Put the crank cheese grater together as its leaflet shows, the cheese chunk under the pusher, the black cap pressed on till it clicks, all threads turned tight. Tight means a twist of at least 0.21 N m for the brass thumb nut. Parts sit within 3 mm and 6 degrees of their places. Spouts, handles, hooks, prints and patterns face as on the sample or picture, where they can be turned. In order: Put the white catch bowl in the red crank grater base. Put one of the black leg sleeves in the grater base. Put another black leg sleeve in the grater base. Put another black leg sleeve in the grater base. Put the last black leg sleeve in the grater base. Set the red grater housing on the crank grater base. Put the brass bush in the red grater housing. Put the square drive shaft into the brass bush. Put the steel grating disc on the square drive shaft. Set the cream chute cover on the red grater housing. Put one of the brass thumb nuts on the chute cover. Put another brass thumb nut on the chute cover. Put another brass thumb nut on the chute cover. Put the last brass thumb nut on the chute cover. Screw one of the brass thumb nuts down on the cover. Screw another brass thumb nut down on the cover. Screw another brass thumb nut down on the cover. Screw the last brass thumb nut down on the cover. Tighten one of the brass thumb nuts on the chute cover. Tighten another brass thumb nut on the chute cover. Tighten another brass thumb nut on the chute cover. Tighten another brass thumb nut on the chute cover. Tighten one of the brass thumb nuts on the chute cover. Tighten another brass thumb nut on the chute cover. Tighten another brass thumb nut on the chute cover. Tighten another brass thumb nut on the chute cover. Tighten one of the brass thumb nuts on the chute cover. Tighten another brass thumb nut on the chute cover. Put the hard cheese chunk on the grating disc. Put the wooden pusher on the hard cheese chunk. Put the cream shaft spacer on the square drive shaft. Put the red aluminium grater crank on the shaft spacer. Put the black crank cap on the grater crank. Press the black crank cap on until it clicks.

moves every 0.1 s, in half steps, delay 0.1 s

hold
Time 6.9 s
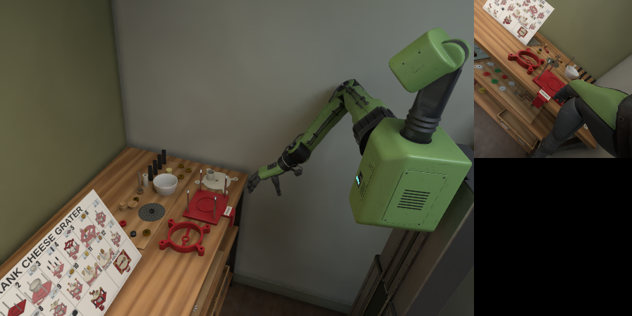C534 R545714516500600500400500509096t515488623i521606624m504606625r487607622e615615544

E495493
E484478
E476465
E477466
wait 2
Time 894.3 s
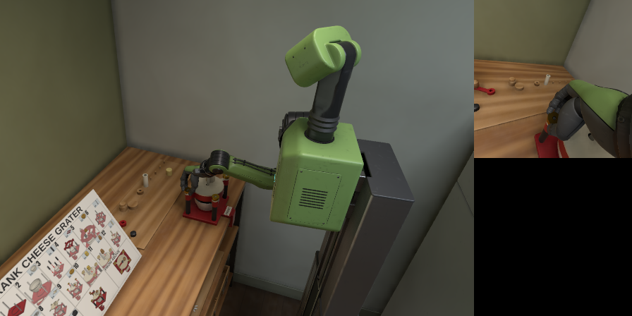C534 R469710506476596488444497583019t510529623i524559624m505566626r490543556e565687499

Rt503507498i499498499m500495498r500501500
Rt500499500i500501500m500501500r500499500
Rt500498500i500502500m500502500r500499500
Rt500497500i500503500m500503500
Rt500497500i500503500m500504500
Rt503492501i500512500m500507500r500499504
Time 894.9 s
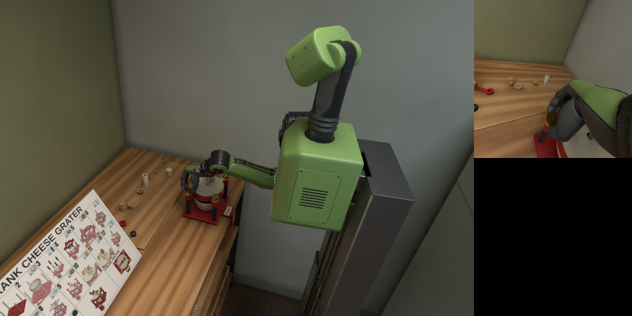C534 R469710507476596488445497584028t509525623i525564625m506570626r490542556e565687499

Rt504494501i500513500m500505500r500498506
Rt504496501i499510500r500499508
R500500500i499502500
Rt502500500r500500504
hold
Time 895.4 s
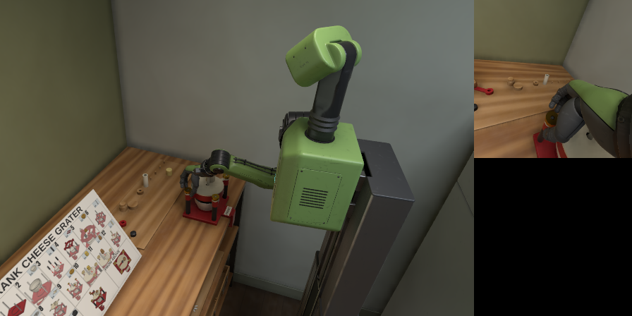C534 R469710507477596488445497583041t514519624i524575625m506575626r490540565e566687499

hold
R498500499506490492500t500502500i500498500m500498499
R497500497513480485500t500505500m500497499
R495500496515476481500t500501500m500498500
R495498496515476481500t501505499i500498500m500497499
R497500497514474483500t500499500i500499500m501500500
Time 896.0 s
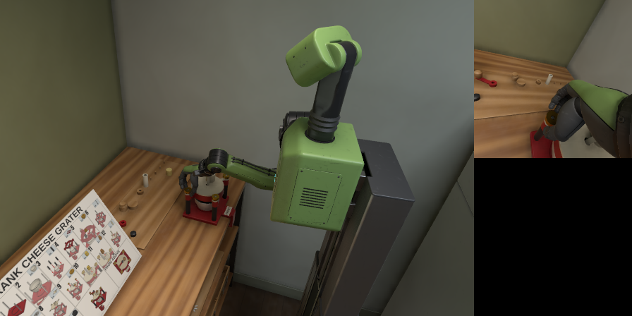C534 R469710507488599494434496575036t515522624i524573625m506573625r490540566e561688497

R497500497514474486500
R500500497516474487500m500501501
R500500497515472489500i500501500
R498500496516472490500
R498500496516472490500
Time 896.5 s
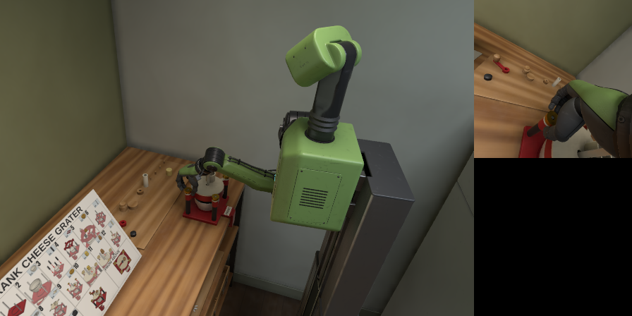C534 R469710507500600506418496558036t515521624i524572625m506573626r490540566e559689496

R498500496515472491500
R499502494516472493500
R501502496516472493500
R501500496515474494500
R500500497510484498500
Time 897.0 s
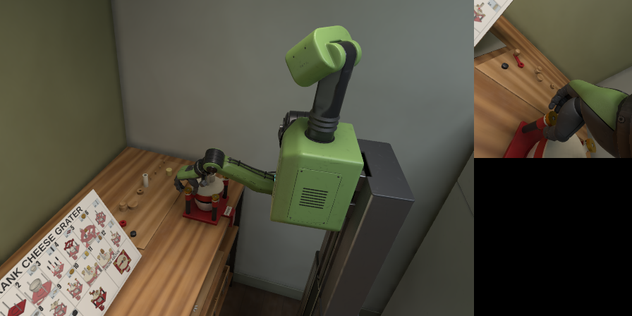C534 R469710506504597523405497532036t515521624i524573625m506573626r490540566e559689494

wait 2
R500500500500500500500
hold
Rt500505500i500496500m500494499
R501500498
Ri500496500m500495500
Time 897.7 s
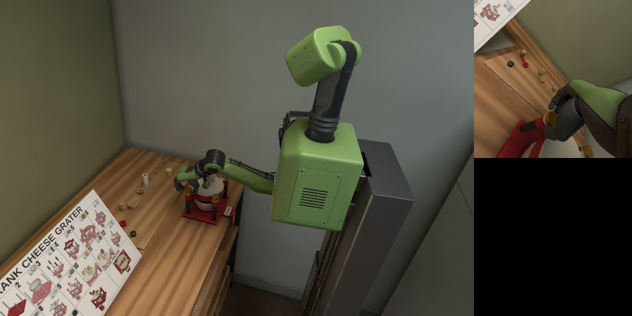C534 R469710506503597526404496527030t515525624i524570625m506568625r490540566e560689494

Rt500504500i500496500m500496500
Rt500499500i500496500m500496500
Ri500496500m501500500
R500500500497506500500i500496500m500501500
R499500502490518502500i500496500
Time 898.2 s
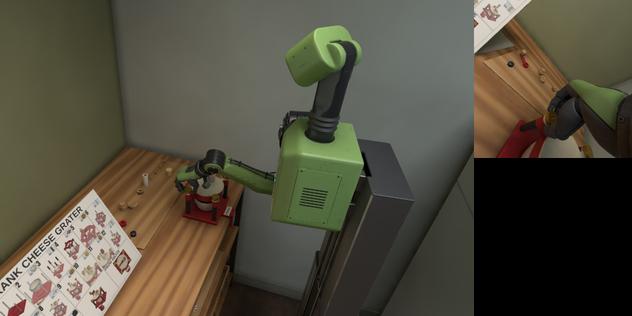C534 R469710506503597525404496527026t515525624i524565625m507567626r490540566e560690494

R500500503485526506500t501506499i500498500m500497499
R500498503484528507500t502517496i499494498m500491497r500500498
R500498503484528507500t502518496i499493498m500491497r500500497
R501498506485528509500t501518495i498492497m499490496
R501498506484528510500t502519494i498491497m499489496r500500497
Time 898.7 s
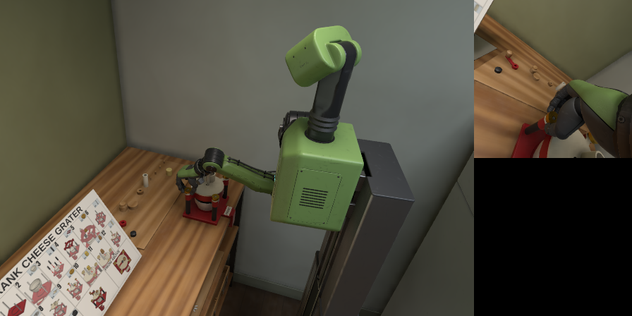C534 R469710506502600510414497552021t514528624i524562625m507565625r490540563e558689495

R502498504484528510500t503522492i498491496m499488495r500500497
R502498504485528511500t505525491i499490496m499487495
R503498505484528513500t506527490i498489496m499485494r500500497
R503498505486528514500t507527490
R505498507484526516500r500501497
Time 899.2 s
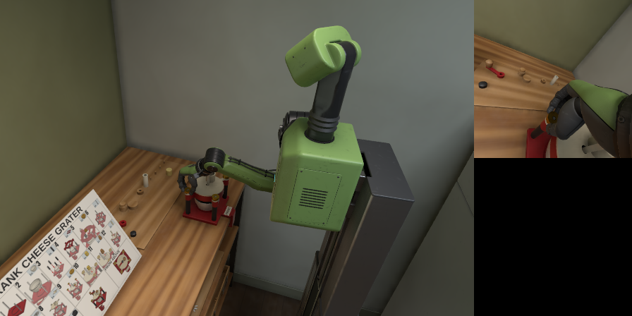C534 R469710506491600496430497572019t511529624i523560624m506566625r490540559e560688497

R506498505486526517500t509528490
R508500506485524519500
R508500506487520515500t511528489i499491497m499484493r500501499
hold
hold
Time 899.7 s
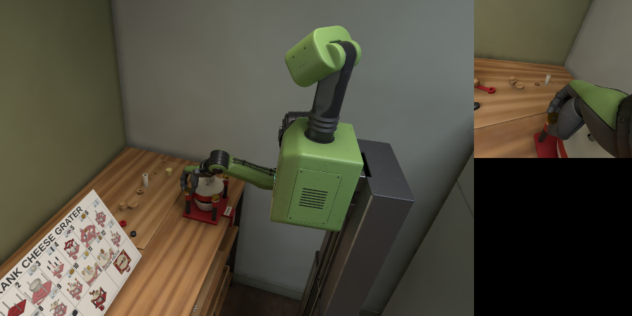C534 R469710506477597488444497583019t510529623i524560624m506567625r490542556e565687499

Rt512527489m499482492r500501499
hold
Rt506514496i498495498m500491497
Rt499500500i499500500m501501501r500499501
Rt499498500i500501500m501502501
Rt500498500i500502500m500503500
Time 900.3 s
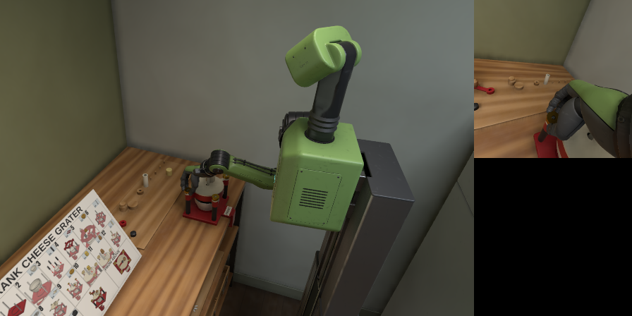C534 R469710507477597488445497583022t510527624i525562625m505567626r490542556e565687499

Rt500497500i500503500m500504500
Rt501493500i500509500m500508500r500499502
Rt503492501i500512500m501506500r500499505
Rt504495501i499509500m501503500r500499505
Ri499504500r500499506
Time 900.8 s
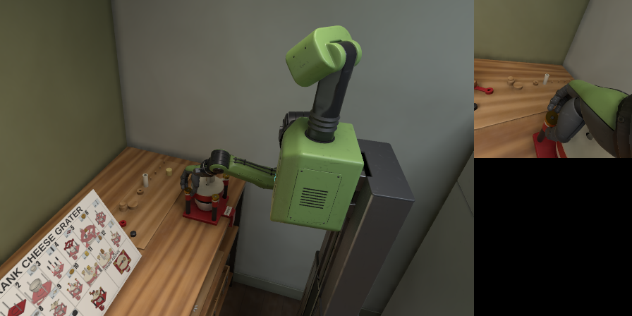C534 R469710507477597488445497583040t512519624i525573625m506575626r490541560e565687499

Rt502500500
Rr500500503
Rr500500502
hold
hold
R498500499506490492500t501502500m500498499
